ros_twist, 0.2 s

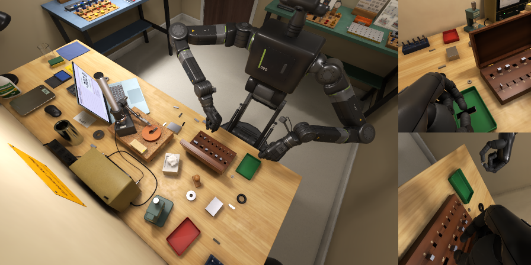R 426 -109 887, 38 0 -93, -3 100 -1, 6, tips 15 32 124, 15 62 125, 6 44 74, -10 40 66, -22 39 59. L 382 169 881, -4 -42 -91, -100 7 1, 0, tips 17 -35 106, 19 -55 108, 6 -45 63, -10 -42 56, -22 -41 51. Base. Camera 926 139 1712, -45 -29 -84, -59 80 4

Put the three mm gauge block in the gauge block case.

right_twist: {linear: {x: -0.065, y: 0.085, z: 0.185}, angular: {x: 0.05, y: 0.23, z: 0.16}}
right_gripper: {position: 0.006}
right_thumb: {thumb_x: 0.000, thumb_y: 0.000, thumb_z: 0.000}
right_index: {index_x: 0.000, index_y: 0.000, index_z: 0.000}
right_middle: {middle_x: 0.000, middle_y: 0.000, middle_z: 0.000}
right_ring: {ring_x: 0.000, ring_y: 0.000, ring_z: 0.000}
right_little: {little_x: 0.000, little_y: 0.000, little_z: 0.000}
left_twist: {linear: {x: -0.005, y: -0.087, z: 0.025}, angular: {x: -0.14, y: 0.16, z: 0.71}}
left_gripper: {position: 0.000}
left_thumb: {thumb_x: 0.000, thumb_y: 0.000, thumb_z: 0.000}
left_index: {index_x: 0.000, index_y: 0.000, index_z: 0.000}
left_middle: {middle_x: 0.000, middle_y: 0.000, middle_z: 0.000}
left_ring: {ring_x: 0.000, ring_y: 0.000, ring_z: 0.000}
left_little: {little_x: 0.000, little_y: 0.000, little_z: 0.000}
cmd_vel: {linear: {x: 0.000, y: 0.000}, angular: {z: 0.00}}
